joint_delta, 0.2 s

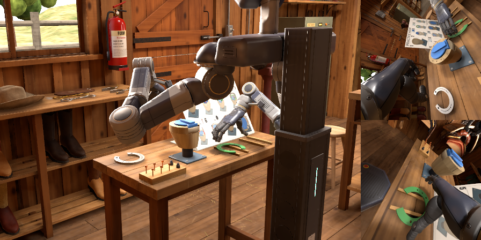R joints 78 17 -63 111 57 -110 -71, 342 -208 856, 0 0 -100, 19 98 0, 96, tips 15 -34 108, 21 128 109, 4 128 110, -12 128 106, -30 124 85. L joints 60 69 -68 113 82 -71 -32, 468 144 1037, 34 -1 -94, -30 95 -12, 20, tips 17 -22 106, 17 -71 107, 6 -44 74, -10 -40 66, -21 -39 60. Torso joints 577. Base. Camera -748 1137 1394, 71 -66 -25, -69 -73 -1

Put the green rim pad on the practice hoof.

R501497499493494505493500t500500501m500499500r500500500l500500501 L500500500500500500500501t500500500i500500500m500500500r500500500l500500500 B500500500
